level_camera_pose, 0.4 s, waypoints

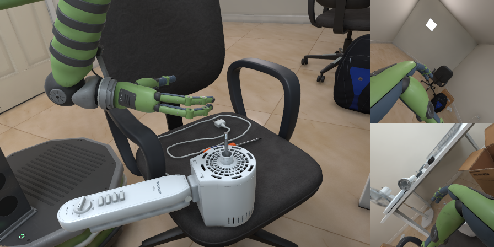R -20 269 583, 80 23 55, 55 9 -83, 118, tips 15 -28 141, 23 110 144, 6 110 144. L -294 -27 1281, 96 27 -11, -15 12 -98, 118, tips 15 27 141, 23 -110 144, 6 -110 144. Camera 987, -5 52 86, 100 10 0
R495567396580523555555509417118t500500500i500500500m500500500 L426493570596527489485512402118t500500500i500500500m500500500

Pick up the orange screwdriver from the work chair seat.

R502585421565566538547504412118 L427493570596527489486512402118
